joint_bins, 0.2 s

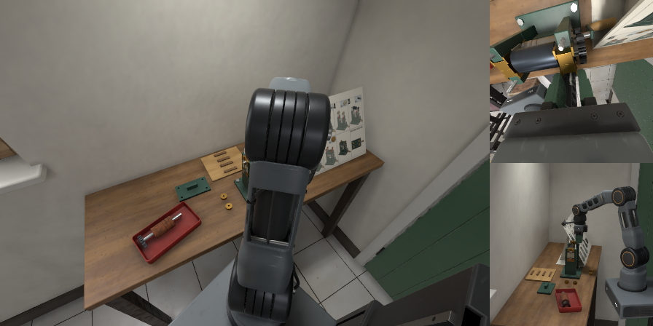R joints 57 13 106 0 62 -38, 288 -348 961, -1 0 -100, -32 -95 0, 24. Torso joints 414. Base. Head -45 46. Camera -3 109 1443, 49 -49 -72, -71 -70 0

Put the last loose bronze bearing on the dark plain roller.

128 129 129 129 126 127 0 128 128 128 128 128 128
